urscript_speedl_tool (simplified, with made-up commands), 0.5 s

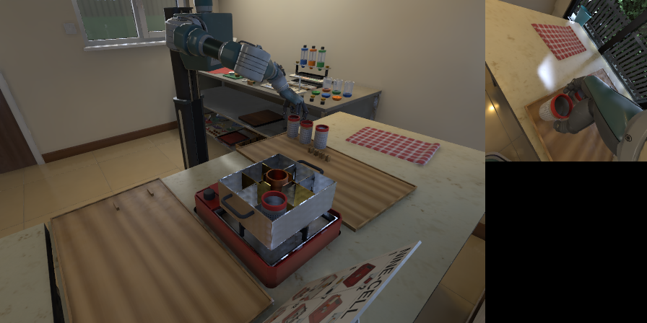R 228 418 1120, 0 100 0, 92 0 -39, 65, tips 15 7 124, 24 87 125, 7 87 125, -10 40 66, -22 39 60. Base. Camera 1277, -1 50 86, 100 2 0

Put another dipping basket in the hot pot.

speedl(in_tool([0.001, 0.000, 0.001, 0.00, 0.00, 0.00]), a=5)
rq_move(112)
set_thumb([0.000, 0.011, 0.000])
set_index([0.000, -0.014, 0.000])
set_middle([0.000, -0.015, 0.000])
set_ring([0.000, 0.000, 0.000])
set_little([0.000, 0.000, 0.000])
set_base([0.000, 0.000, 0.000])
